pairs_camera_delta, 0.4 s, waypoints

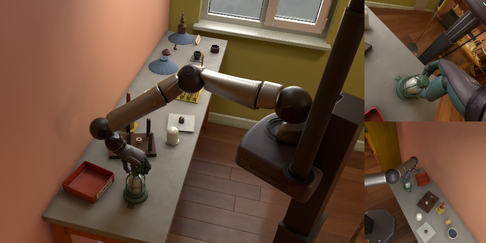R -176 185 1378, -7 79 61, 100 6 4, 41, tips 15 19 124, 24 74 125, 6 75 125, -10 40 66, -21 39 59. Base. Camera 1134, 7 -79 -61

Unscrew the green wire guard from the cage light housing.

position x=+0 y=-1 z=+1 rotation rx=-4.2 ry=+44.6 rz=+34.2 grip=-1 thumb thumb_x=+0 thumb_y=+0 thumb_z=+0 index index_x=+0 index_y=+0 index_z=+0 middle middle_x=+0 middle_y=+0 middle_z=+0 ring ring_x=+0 ring_y=+0 ring_z=-1 little little_x=+0 little_y=+0 little_z=-1 | base forward=+0 left=+0 turn_left=+0.0
